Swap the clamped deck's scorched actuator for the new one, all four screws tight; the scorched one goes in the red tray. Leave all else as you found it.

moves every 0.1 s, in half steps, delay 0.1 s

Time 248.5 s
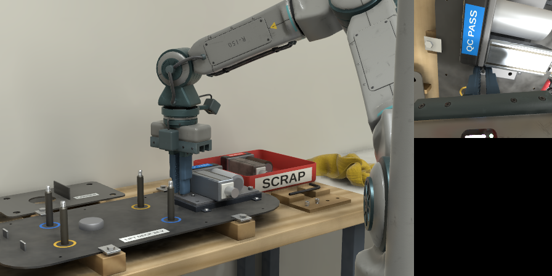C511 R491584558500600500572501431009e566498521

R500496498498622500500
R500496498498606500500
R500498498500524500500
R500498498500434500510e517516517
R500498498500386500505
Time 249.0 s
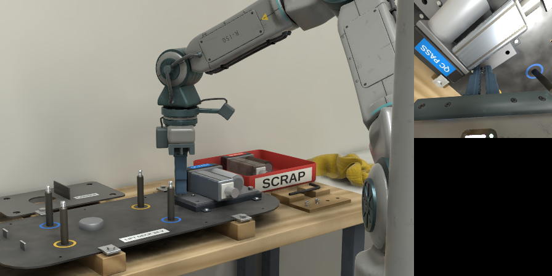C511 R491584558500600500516500401009e561492516

R502498500500376500500
R500500500500376500500e528536529
R500500502500376500500
R502502502500376500500
R500500500500378500500
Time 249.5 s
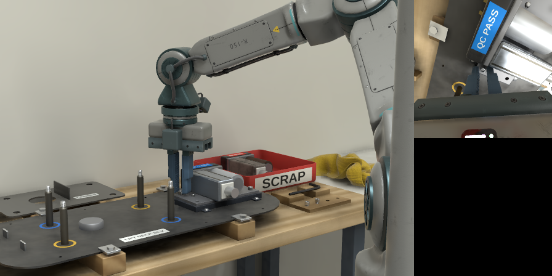C511 R491584558500600500596500472013e568501523

R500500500500378500500e520540526
R500500500500378500500
R500502500500378500500
R500502500500376500500e515540521
R500500500500376500500
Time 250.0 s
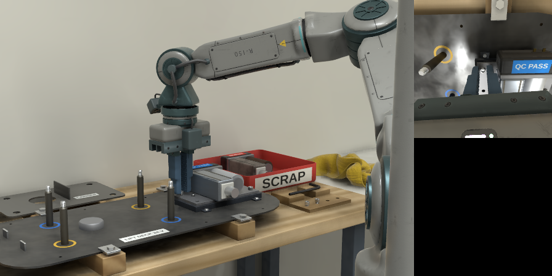C511 R491584558500600500567500574013e572510529

R500500500500378502500
R500500498500378500500e509538518
R500502500498376500500
R500502500498376500500
R500500500500378500500
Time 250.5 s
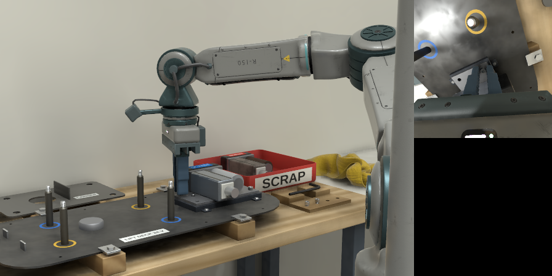C511 R491584558500600500462500593013e575520534

R500500500500378500500e504530511
R500500500500376500500
R500500500500376500500e504534511
R500500500500378502500
R498500500498378500500
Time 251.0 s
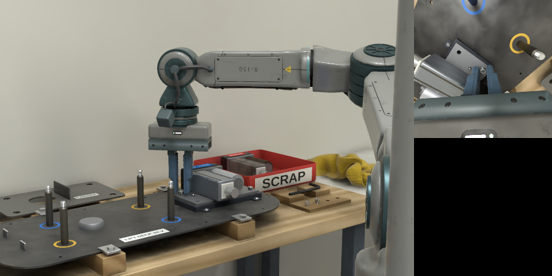C511 R491583558500600501400500506013e576528537

R500500500500378500500e497526508
R500500500500376500500
R502502500500384500500
R498500500500428500500e495516505
R498500498500472500500
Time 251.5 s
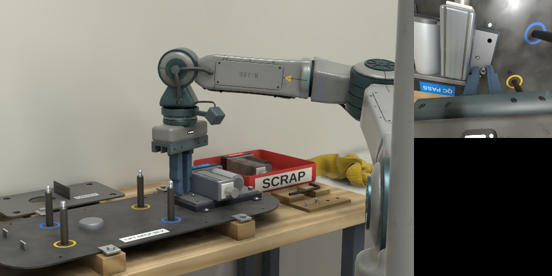C511 R491584558500600500446500416013e576535538

R500500500
hold
hold
hold
R500502500
hold
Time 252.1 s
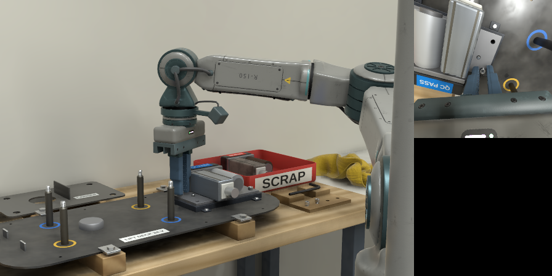C511 R491584558500600500451500413013e576536539

R500502500
hold
hold
R500500500500500500487
hold
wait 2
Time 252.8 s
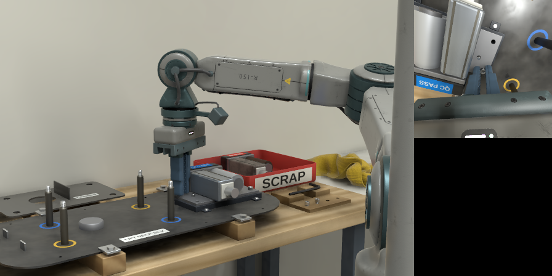C511 R491584558500600500450500413009e576536539

R500500500500528500500
R500500500500574500500
R500500500500608500500e503480494
R500500498500620500500
R500500498500624500500e499478494
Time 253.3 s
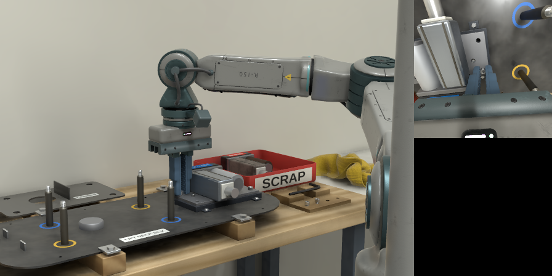C511 R491584558500600500411500454009e576533538

R500500498500624498500
R500500498498624498500
R500500498500622500500e499474492
R500500498500622500500
R500500500500624500500
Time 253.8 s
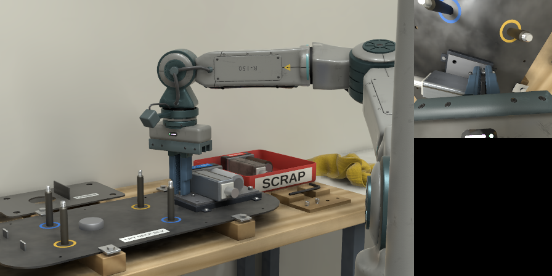C511 R491584558500600500420500560009e576526536

R500500500500624500500e496470489
R500500500500622498500
R500500500500622498500
R500500500500624500500e492466485
R500500500500624500500
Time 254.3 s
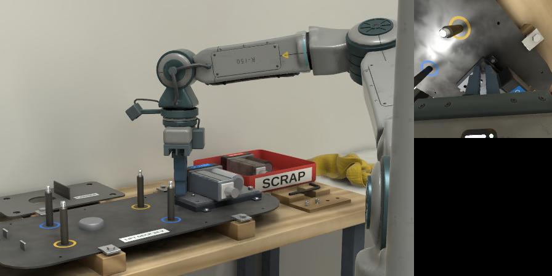C511 R491584558500600500520500598009e575518533

R500500500500622500500
R500500500500622498500e487464482
R500498500500622498500
R500498500500624498500
R500498500502624498500e484462477
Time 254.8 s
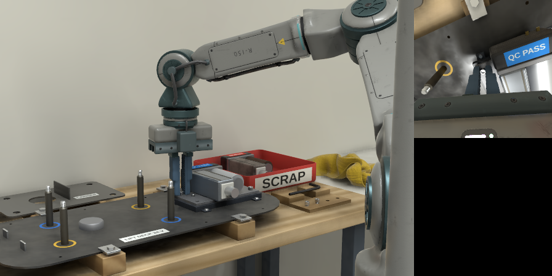C511 R491584558500600499597500525009e572508528

R500498500500622498500
R500498500500622500500
R500498500500624500500
R500498500500624498500e476466474
R500498500500622498500
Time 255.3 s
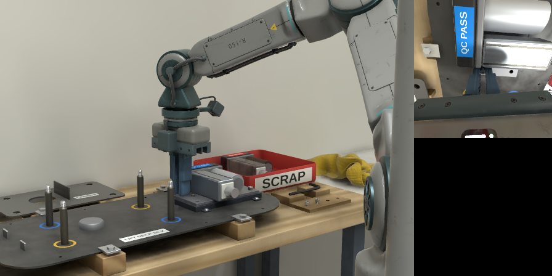C511 R491585558499600500564500423009e566498521

R500498500500622498500
R500498500500568500500
R500498500500474500500
R500498498500404500510e527526523
R500498500500380500504
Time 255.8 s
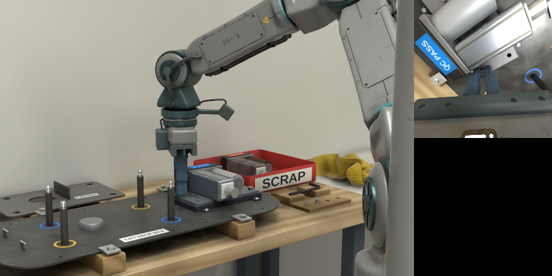C511 R491585558500600500527500404009e562494517

R500498500500376502500
R500500500500378500500
R502502500500378500500e524538526
R500502500500376500500
R502502500500376500500
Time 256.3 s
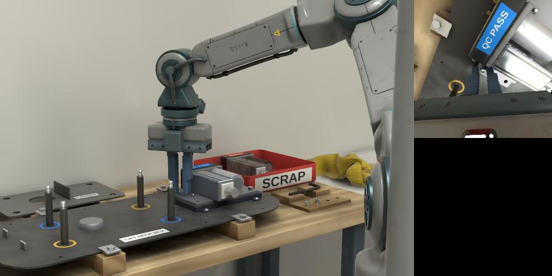C511 R491584558500600500598500482013e569502524

R500500498500378500500e518538523
R500500500498378500500
R500500502498378500500
R498500500500376502500e513538520
R500500498500376502500
